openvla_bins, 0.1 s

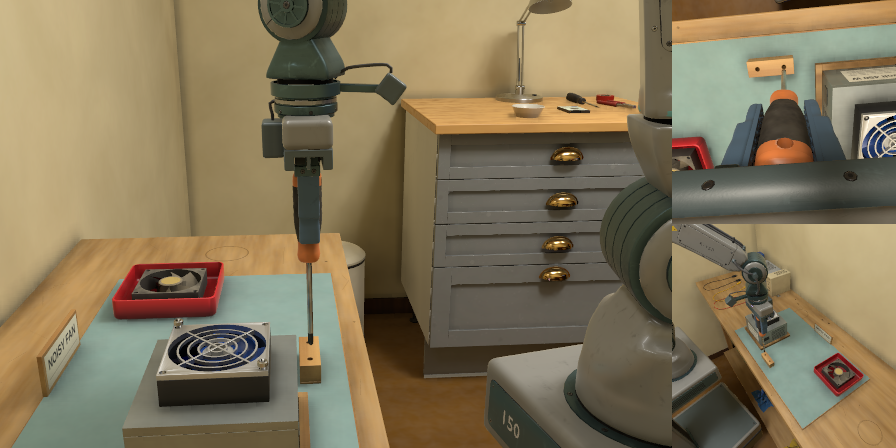R -29 2 699, 1 95 31, 7 31 -95, 32. Camera 408, 0 -95 -30

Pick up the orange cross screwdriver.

127 114 122 127 109 122 52
